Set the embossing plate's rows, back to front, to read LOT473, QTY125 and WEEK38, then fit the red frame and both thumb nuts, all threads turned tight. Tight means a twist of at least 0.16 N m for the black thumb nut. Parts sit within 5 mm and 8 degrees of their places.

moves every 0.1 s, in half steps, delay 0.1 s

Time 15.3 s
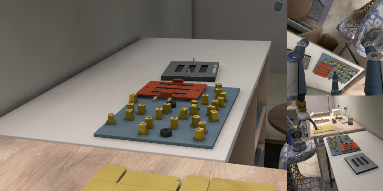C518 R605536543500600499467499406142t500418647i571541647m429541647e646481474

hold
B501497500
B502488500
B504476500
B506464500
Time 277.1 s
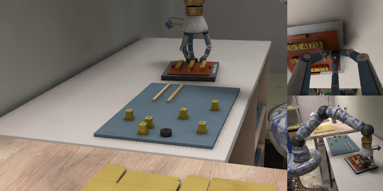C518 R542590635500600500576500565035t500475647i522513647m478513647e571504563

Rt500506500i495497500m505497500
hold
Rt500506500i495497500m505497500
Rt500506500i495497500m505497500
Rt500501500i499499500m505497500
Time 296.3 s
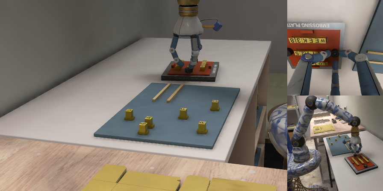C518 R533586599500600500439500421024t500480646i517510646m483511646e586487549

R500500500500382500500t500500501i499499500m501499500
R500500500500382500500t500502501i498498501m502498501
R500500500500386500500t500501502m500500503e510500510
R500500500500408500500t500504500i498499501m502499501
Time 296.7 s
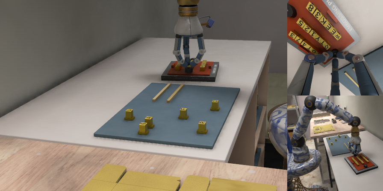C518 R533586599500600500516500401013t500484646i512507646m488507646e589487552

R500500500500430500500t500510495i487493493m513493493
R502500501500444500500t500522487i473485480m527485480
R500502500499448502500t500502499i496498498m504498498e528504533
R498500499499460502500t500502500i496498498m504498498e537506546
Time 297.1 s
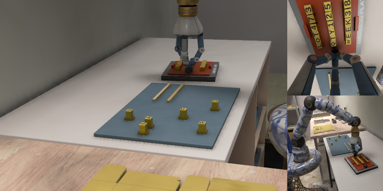C518 R533586599501600500566499425000t500492643i506503643m494503643e590487554

R500498503500480503500t500497502i502501501m498501501
Rt500499501
R500500497500500500500t500497502i504503503m496502503
Ri502502502m497502502
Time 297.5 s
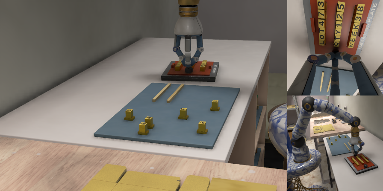C518 R533586599500600500579500439002t500490645i508504644m493504645e595488560

hold
R500504500500526500500
R501510498500572500500
R501512498500608500500
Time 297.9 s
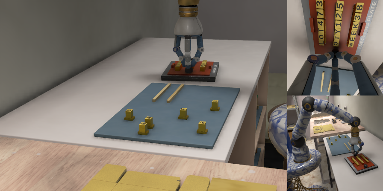C518 R533586599500600500575500434007t500488647i510506646m490506647e594488560

R501508498500622500500
R500508500498622499500i501502501
R500508500498622499500t500501499
R500508500500622497500
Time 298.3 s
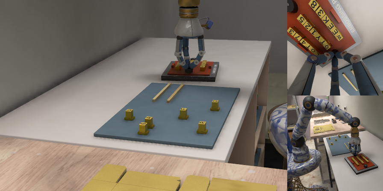C518 R533587599499600500503500400007t500487647i509504646m490505646e592487556

R500508500500624497500t500502499i501503501
R500508500498624499500i501503502m500502502
R501508498500624500500i501504502
R501508498500622500500
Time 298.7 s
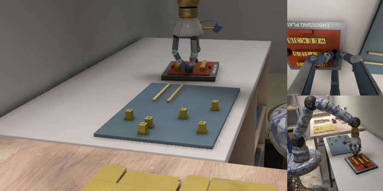C518 R533587599500600500426500433007t500487647i509504646m490505646e588487553

R501508498498622499500i502504502
R498510499498622499500t500502500m500502501
R498510499498624499500
R498510499498624499500
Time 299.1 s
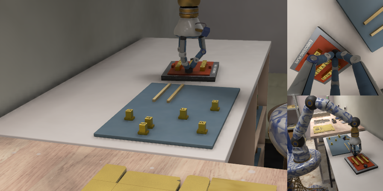C518 R533587599500600501401499514007t500488647i509505646m490506647e586487549

R498510499498624499500
R498510499498622499500i503503501
R497510500500624500500
R497510500500624500500
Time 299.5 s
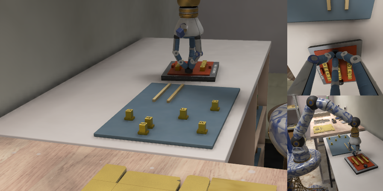C518 R533587599500600500447500585007t500489647i509506647m490506647e582488546

R497510500500622500500t500501499
R497510500500622500500i503501502
R499510502500622500500
R499510502500624500500
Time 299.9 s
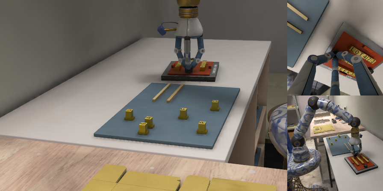C518 R533587599500600500531500595008t500489647i510507646m490506647e579489542

R499510502500624500500t500499500i503501502
R499510502500622500500
R499510502500624500500m499501501
R499510502500624500500
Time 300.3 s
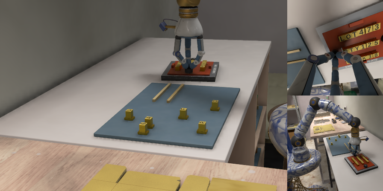C518 R533587599500600500593500537007t500489646i510506646m490506647e575490538

R499510502501622498500
R499510502501604498500
R499510502500572500500
R499510502500538500500m499500501
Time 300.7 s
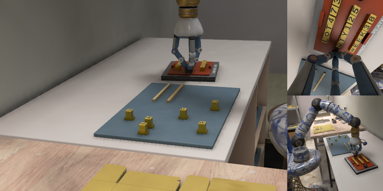C518 R533587599500600500590500456007t500488646i510506647m490507647e570493534

R499510502500516500500
Rm499499501
hold
hold
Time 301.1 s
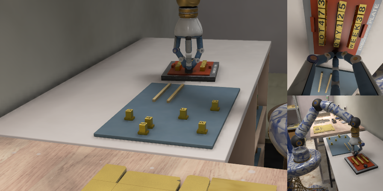C518 R533587599500600500581500441008t500488646i510506647m490507647e569494533

R500500500500450500500m499498501
R500490497500400500500
R501490498500376500500i503500501m499499500
R501494498502374501500i500499499m500500499
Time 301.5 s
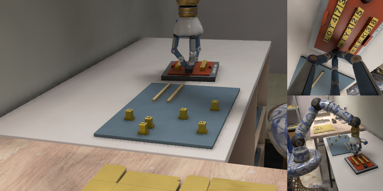C518 R533586599500600500598500482009t500488646i512507648m489505648e571492534

R500498500500376500500i498499499m501500499
R500500500500374500500i498499499
R499500502500376500500
R500502500499374502500
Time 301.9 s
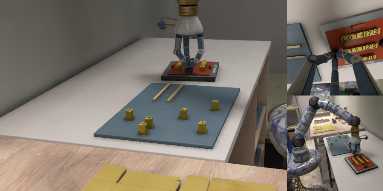C518 R533585599500600500576500565008t500488646i511506647m490505647e577489539

R500500500499376502500
R500500500500374500500
R500500500500376500500
R500500500500376500500
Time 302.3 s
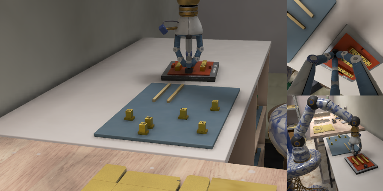C518 R533586599500600500497500600008t500488646i511506647m490505647e581488543

R500500500500376500500
R501502498500376500500
R500502500498374499500
R500500500498374499500
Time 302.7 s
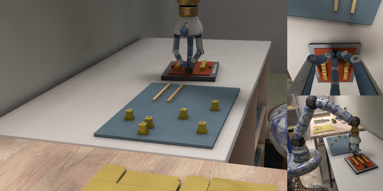C518 R533586599500600500420500560008t500488646i511506647m490505647e584487546

R500500500500376500500
R501500498500376500500
R500500500500374500500
R500500500500376500500
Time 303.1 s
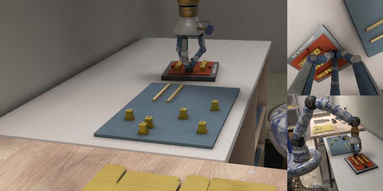C518 R533586598500600500403500475008t500488646i511506647m490505647e587487550

R500500500499376502500
R500500500500376500500
R500502500500376500500
R500502500500376500500
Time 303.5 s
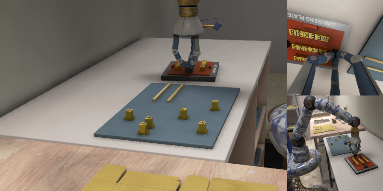C518 R533586599500600500458500409008t500488646i511506647m490505647e590487554

R500500500500376500500
R500500500500374500500
R501500498500374500500
R500500500499384502500
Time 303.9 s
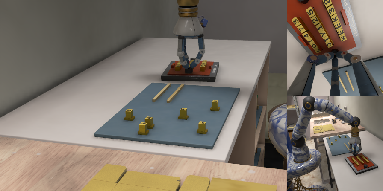C518 R533586599501600500545500410008t500488646i511506647m490505647e593488558

R500500500499424502500
hold
hold
hold
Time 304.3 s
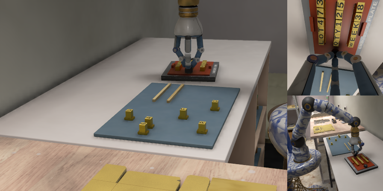C518 R533586599500600500579500439008t500488646i511506647m490505647e595488560

R500500500500500500500
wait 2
R500506500500548500500
R502514501500598500500
R501512498500622500500
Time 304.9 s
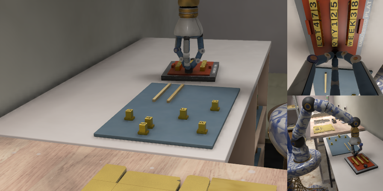C518 R533587599500600500564500423007t500488646i510505647m490505647e595488560

R500510500500624500500m500501500
R500510500500624500500t500500501
R500510500498624499500i500502501
R500510500498624499500
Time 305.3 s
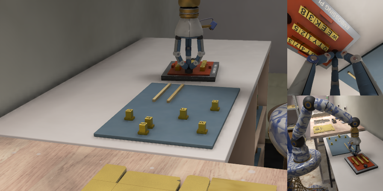C518 R533587599499600500482500402007t500489646i510505646m490505646e592487556

R500510500498622499500i500502501m500501501
R501510498498622499500
R501510498498624499500
R501510498498624499500t500498501
